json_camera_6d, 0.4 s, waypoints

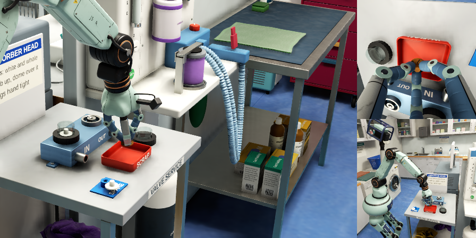R -127 44 1448, 7 79 60, -75 44 -49, 7, tips 0 -10 147, 12 7 146, -9 5 146. Camera 1603, 6 -91 -41
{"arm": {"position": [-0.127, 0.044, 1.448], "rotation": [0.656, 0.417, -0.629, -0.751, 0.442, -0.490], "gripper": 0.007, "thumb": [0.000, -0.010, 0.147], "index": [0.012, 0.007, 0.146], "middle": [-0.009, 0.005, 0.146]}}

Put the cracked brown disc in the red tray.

{"arm": {"position": [-0.128, 0.066, 1.458], "rotation": [0.657, 0.416, -0.629, -0.750, 0.442, -0.491], "gripper": 0.000, "thumb": [0.000, -0.002, 0.142], "index": [0.005, 0.000, 0.142], "middle": [-0.003, -0.001, 0.142]}}
